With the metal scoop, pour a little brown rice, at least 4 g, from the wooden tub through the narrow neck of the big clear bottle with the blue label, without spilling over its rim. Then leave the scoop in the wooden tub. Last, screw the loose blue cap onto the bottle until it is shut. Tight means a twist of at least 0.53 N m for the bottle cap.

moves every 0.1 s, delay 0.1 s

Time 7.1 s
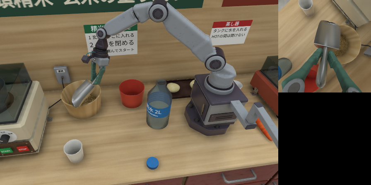C542 R451647435476595479441503581015

R489489531506515494500
R490491528505513495500
R493493521504510497500
R495495514503507498500
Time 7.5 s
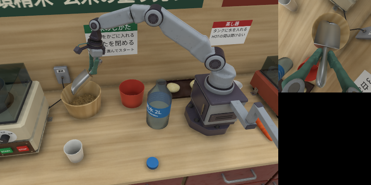C542 R447644446480598489457501590015

R497498507
hold
R500499500500500500500
R500499500
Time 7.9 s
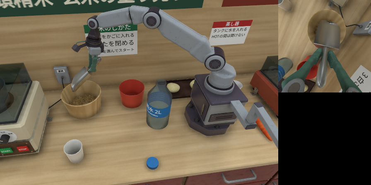C542 R447643449482598492461500592015

hold
R500502500
R499510499500500499500
R499521499501500498500
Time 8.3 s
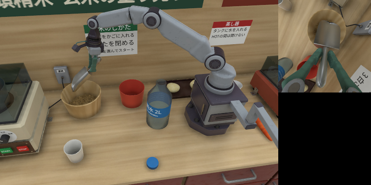C542 R446645449482598492461500592015

R499532499502501496500
R499539498502501495500
R498540498502500496500
R497538498502500497500
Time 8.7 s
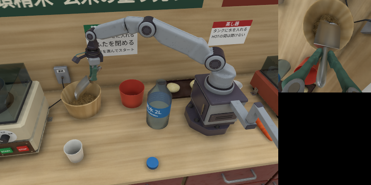C542 R446658448488599495462500592015

R497531499
R497523499
R496517499499500502500
R495515498498500503500
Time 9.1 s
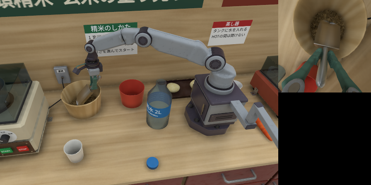C542 R444671448490599496462500592015

R492514497497501506500
R490511495496501509500
R494505496496500510500
R499500499496499510500
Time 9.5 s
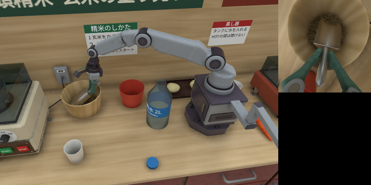C542 R441676447480598491463500593015

R503497501495500510500
R505495502494500511500
R506494503494500512500
R506493503494500512500
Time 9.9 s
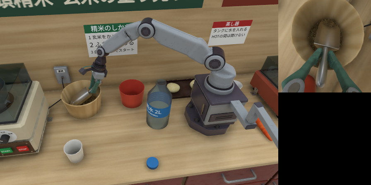C542 R443675447464592484462501593015

R505493503495500511500
R505493502495500511500
R506493501495499511500
R506491502495499511500
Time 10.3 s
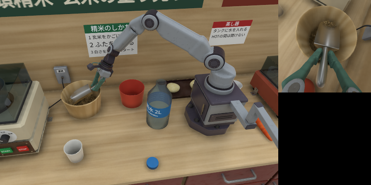C542 R445672448449583478462501593015

R506489503494500511500
R507486503493500513500
R508483503493500516500
R506482503493500516500
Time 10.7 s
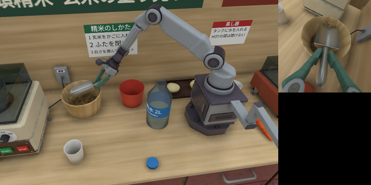C542 R448667449434570471462502592015

R505484503494500515500
R503487502495500512500
R502491502496500508500
R501496501498500504500
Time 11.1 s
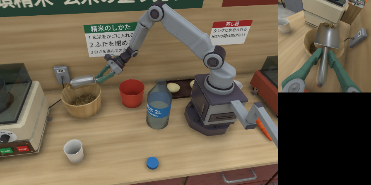C542 R450660450422553467462501592015

hold
hold
hold
hold
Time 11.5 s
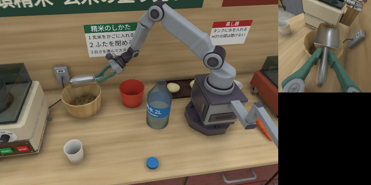C542 R451660451421551466462501592015

hold
hold
hold
R506490500499499503500
R512480499498498506500
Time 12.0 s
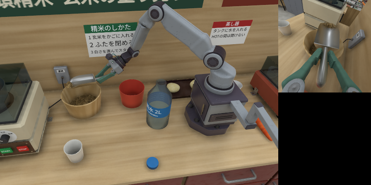C542 R451658450420549466461501592015

R519470499496496508500
R525464499496495509500
R532461498497494508500
R537461497499493505500
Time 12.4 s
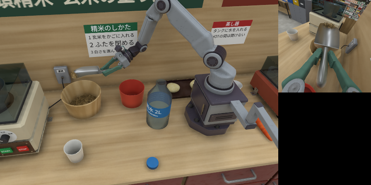C542 R462644450417538459455500589015

R543465497501492501500
R547469497504492497500
R550474496506491494500
R552479496508491491500
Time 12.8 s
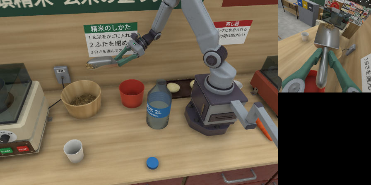C542 R482630448424543452445497584015

R552481497509491490500
R553481497509491490500
R553480497509491489500
R553480498509491489500
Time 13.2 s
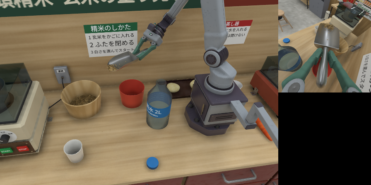C542 R505622446438560450434495575015

R553481498509491489500
R553481498509490489500
R551482499510490489500
R546483500510489490500
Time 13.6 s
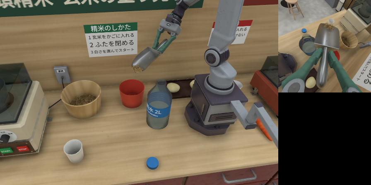C542 R525614444454574451425496566015

R535486502510487491500
R523490505510485492500
R509496507509484493500
R499500508508484495500
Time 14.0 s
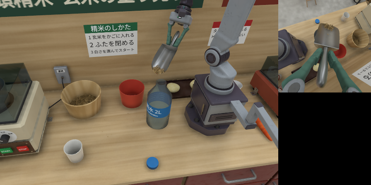C542 R538609445473586456413498549015

R493502506507485497500
R491502505506487498500
R492502504504491499500
R494501502502494499500
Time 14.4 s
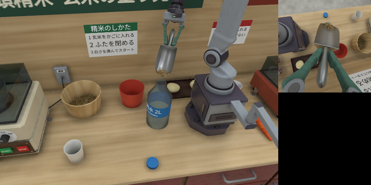C542 R535610448488591461404499529015

hold
R499500500501499500500
hold
hold
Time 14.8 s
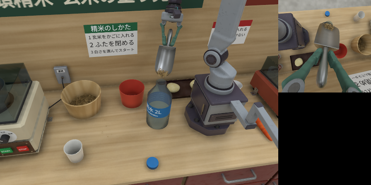C542 R534610448489592462403499526015

hold
hold
R500498497503500499500
R499496494507500498500
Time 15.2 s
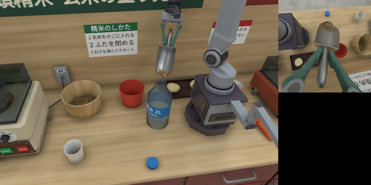C542 R534610448489592463403499526015

R497495491510500498500
R497495489511500498500
R497495487512500497500
R497495487512500497500
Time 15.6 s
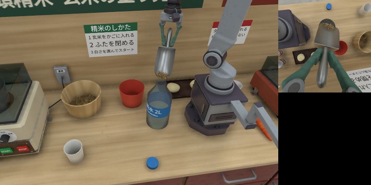C542 R533608444493597478403499526015

R496495487511500498500
R496496488510500498500
R497496491508500498500
R499496494505500499500
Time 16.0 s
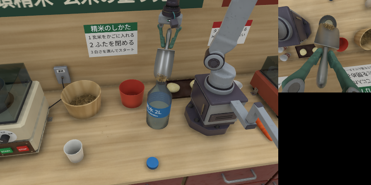C542 R531606438498600496403499526015

R499496496504500499500
R499497496504500499500
R499497496504500499500
R499497495504500499500
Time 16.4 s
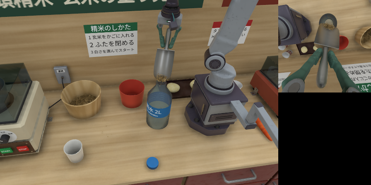C542 R531605436499600502403499526015

R499497495504500499500
R499497495504500499500
R499497496504500499500
R499498496504500499500
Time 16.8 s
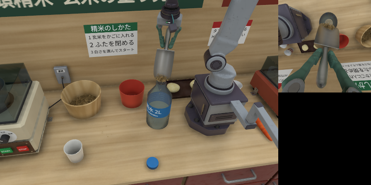C542 R530604434501600509403499526015

R499498495504500499500
R499497495504500499500
R498497495504500499500
R498497496504500499500
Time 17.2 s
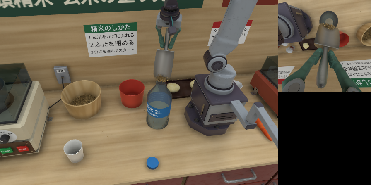C542 R530603432503599515403499526015

R499498495504500499500
R499498495504500499500
R499498495504500499500
R499498495504500499500
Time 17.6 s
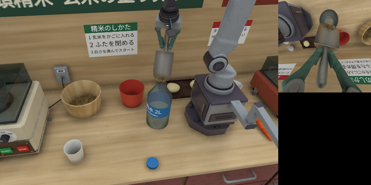C542 R529602430505597522403499526015

R499498495504500499500
R499498495504500499500
R499498495504500499500
R499498495504500499500
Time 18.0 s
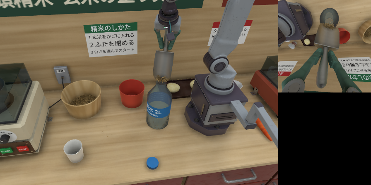C542 R529601428506596527403499526015

R498498495504500499500
R498498495504500499500
R499499495504500499500
R499499495504500499500
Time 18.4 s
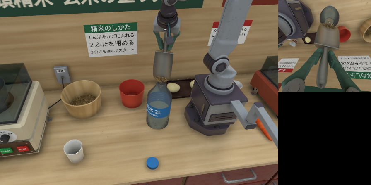C542 R528600426508594533403499526015

R499499495504500499500
R499499495505500499500
R499499494505499499500
R498499494504500498500
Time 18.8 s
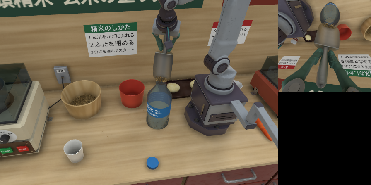C542 R528600423510591541403499525015

R498499494504500498500
R499499493505500499500
R499499493506500499500
R498499493506500499500
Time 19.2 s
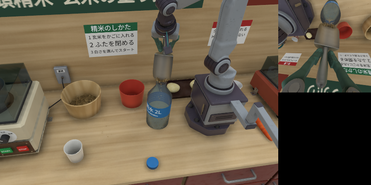C542 R527600421512588546403499525015

R498499493506500499500
R498499493506500498500
R498500493506500498500
R498500493506500499500
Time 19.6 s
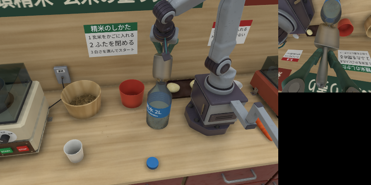C542 R526599418514583554403500525015

R499500493506500499500
R499500493506500498500
R498501493506500498500
R498501493506500499500
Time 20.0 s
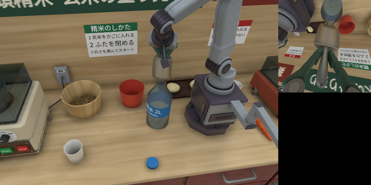C542 R525600414516577562403500525015

R498501493505500499500
R499501494504500499500
R499500497503500499500
hold
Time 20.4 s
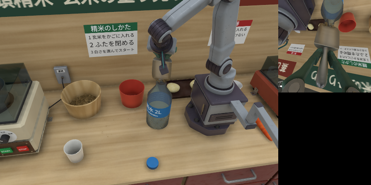C542 R525600412517572567403499525015

hold
hold
hold
hold
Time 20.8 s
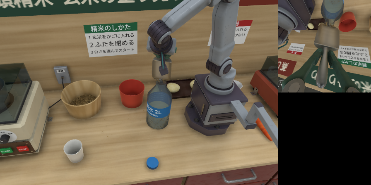C542 R524600412517572568403500525015

hold
hold
hold
hold
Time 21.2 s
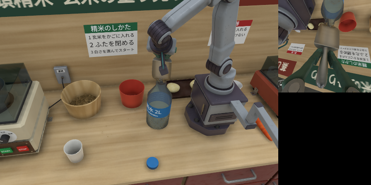C542 R525600412517572568403500525015

hold
hold
hold
hold
R500500497503500500500
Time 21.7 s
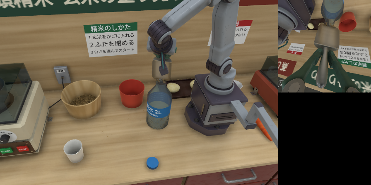C542 R525600412517572568403500525015

R499501493505500499500
R498502492506500498500
R498502492507500498500
R498502492507500499500
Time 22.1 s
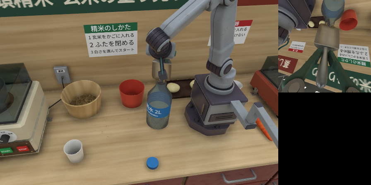C542 R524601409519566573403500525015

R499502492507500499500
R499502493506500498500
R498503493506500498500
R498503493507500498500
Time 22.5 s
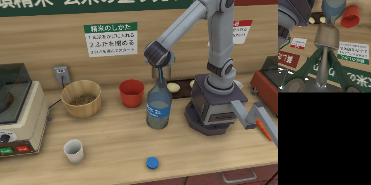C542 R523602406521558579403500525015

R498503492507500499500
R499503492507500499500
R499503493506500498500
R499503494506500498500
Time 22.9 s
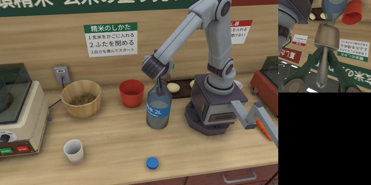C542 R523603402522549584403500525015

R498503495505500499500
R499502497
R500500499501500500500
hold
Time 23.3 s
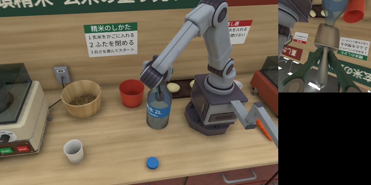C542 R522604401523544587403500525015

R500500500
hold
hold
hold
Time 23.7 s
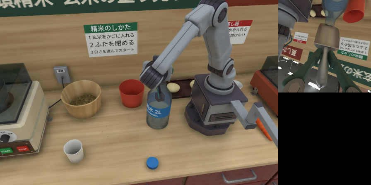C542 R522604401523544587403500525015

hold
hold
hold
hold
R501497505496500501500
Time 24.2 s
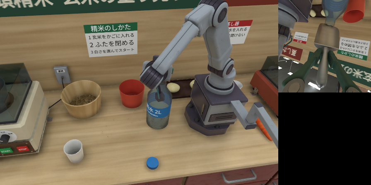C542 R522604401523544587403500525015

R502493511490500502500
R504490517484500504500
R505490522481500505500
R507491526478500505500
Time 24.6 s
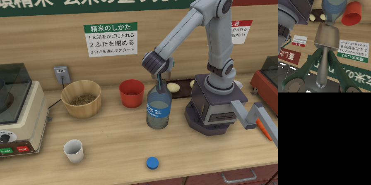C542 R523602405521556580403499525015

R507492529476500505500
R507494529476500506500
R507497529476500506500
R507500529476500505500
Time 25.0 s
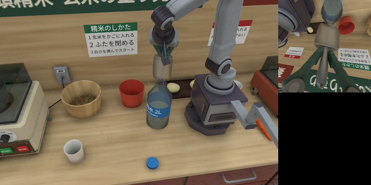C542 R526599417514582555403499525015

R506502529476500505500
R506502528477500506500
R507502526478500506500
R505503525477501505500
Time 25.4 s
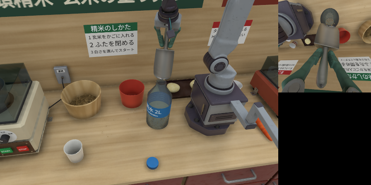C542 R530599431504598517403499526015

R503506524477501506500
R495511521479503506500
R478519516483507507500
R463526511488511506500
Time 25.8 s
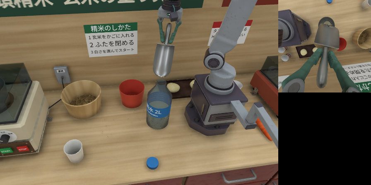C542 R530602440495599487404499528015

R455529506492514505500
R452529504495515505500
R451528503496515505500
R451528502495515505500
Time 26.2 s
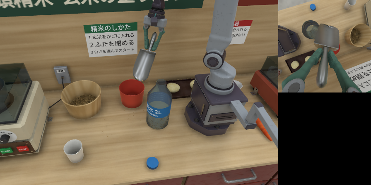C542 R512614444483596476411497546015

R451528502495515505500
R451528502495515505500
R451528502495515504500
R451528502496515504500
